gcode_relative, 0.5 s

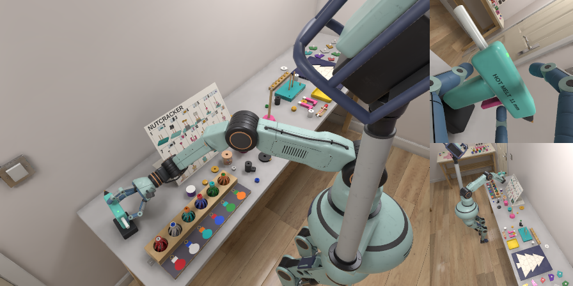R 600 522 133, 19 97 -14, 86 -10 50, 89, tips 0 -52 147, 45 26 147, -45 26 146. Base. Camera -55 686 970, 49 -53 -70, -77 -63 -6

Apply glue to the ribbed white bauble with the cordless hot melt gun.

G91 G1 X0.0 Y0.3 Z0.4 A0.0 B0.0 C0.0 S77.9
M100 (thumb) 0.0 5.2 0.0
M100 (index) -4.7 -3.5 0.1
M100 (middle) 4.5 -3.0 0.1
